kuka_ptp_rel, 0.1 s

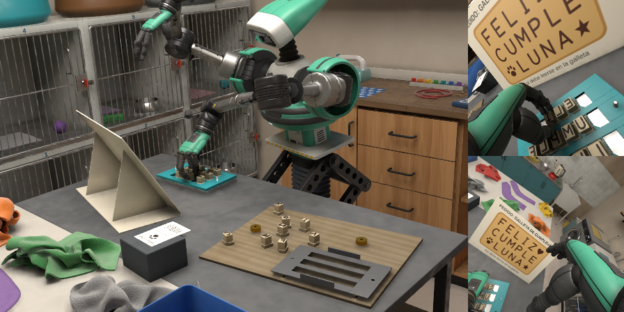R joints 127 38 -68 94 -96 107 -127, 479 -131 425, 0 0 -100, 100 0 0, 96, tips 15 -12 123, 21 106 124, 4 106 125, -13 107 122, -28 104 102. L joints 109 16 -108 112 57 -86 115, 457 -34 44, 3 -1 -100, -97 -23 -2, 21, tips 15 -29 124, 24 -65 126, 7 -65 125, -10 -43 56, -22 -42 51. Torso joints 223. Base. Camera 1272 1498 667, -52 -80 -32, -83 56 -6

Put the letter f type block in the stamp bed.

L: PTP_REL {A1 0.67, A2 0.41, A3 0.94, A4 0.16, A5 1.02, A6 -0.70, A7 -0.54}
L: GRIP(24.3)
